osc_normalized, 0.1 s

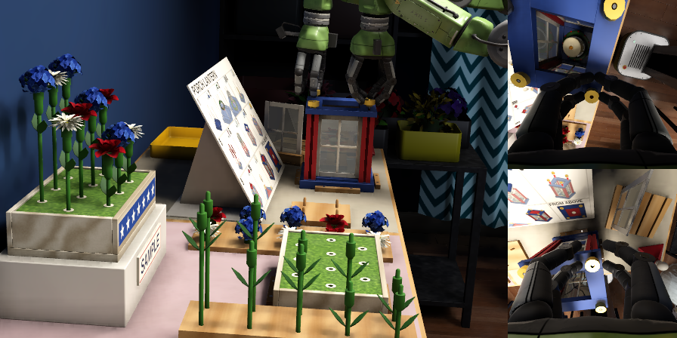R 654 -61 203, 7 -1 -100, -14 -99 0, 29, tips 19 -22 146, 18 22 146, -18 24 147, -18 -24 147. L 519 46 209, 1 -7 -100, -98 -18 0, 0, tips 18 10 144, 18 -5 142, -18 -18 146, -18 17 147. Base. Camera 620 1903 537, 8 -96 -26, -100 -9 3

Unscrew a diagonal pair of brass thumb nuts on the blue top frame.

[0.000, 0.000, 0.000, 0.000, 0.000, 0.000, 0.54, 0.000, 0.000, 0.000, 0.000, 0.000, 0.000, 0.000, 0.000, 0.000, 0.000, 0.000, 0.000, 0.000, 0.000, 0.000, 0.000, 0.000, 0.000, 1.00, 0.000, 0.000, 0.000, 0.000, 0.000, 0.000, 0.000, 0.000, 0.000, 0.000, 0.000, 0.000, 0.000, 0.000, 0.000]
